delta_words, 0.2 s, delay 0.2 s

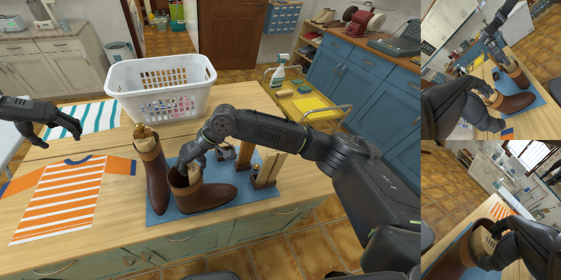R -55 461 287, 0 100 0, -97 0 -24, 43, tips 13 10 105, 20 65 106, 6 65 105, -8 35 47, -18 35 43. L -354 298 268, 0 100 -1, -89 0 -47, 52, tips 13 -7 105, 20 -72 105, 6 -72 105, -8 -34 55, -18 -33 50. Base. Head -6 48. Camera 717, 0 74 67, 100 0 0

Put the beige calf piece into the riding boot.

R right 0 open 7t499498500i500505500m500505500r500499506l500499504 L right 0 open 1t500500500i500500500m500500500r500500500l500500500 B500500500 E500500
